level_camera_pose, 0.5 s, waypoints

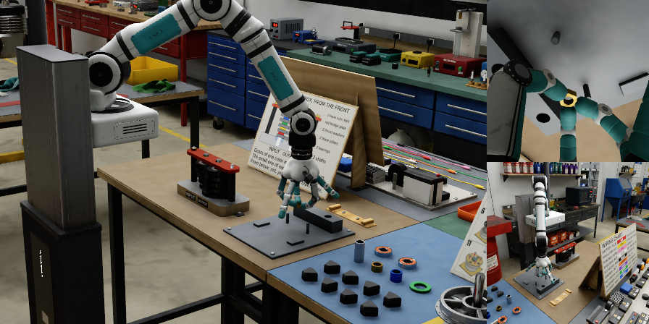R 172 756 1946, 0 100 0, -69 0 72, 14, tips 0 -15 133, 113 -37 128, 9 13 133, -8 12 132, -114 -37 127. Base. Camera 817, 0 31 95, 100 -2 0
R543689737500600500431500572014t500500500i500500500m500500500r500500500l500500500 B500500500

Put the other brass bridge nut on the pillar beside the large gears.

R511667758500600500404500526000t500504497i500499500m498496497r501498499
